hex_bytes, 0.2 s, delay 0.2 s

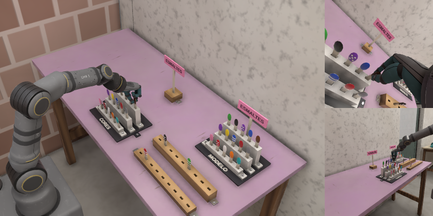R -109 912 1096, 9 99 5, 88 -10 47, 0, tips 13 31 105, 14 47 106, 6 37 55. Base. Camera 1046, 0 66 75, 100 0 0

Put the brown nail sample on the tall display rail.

804809795800800800DCB7FE7AB7F47EF8677E9800800834800800800
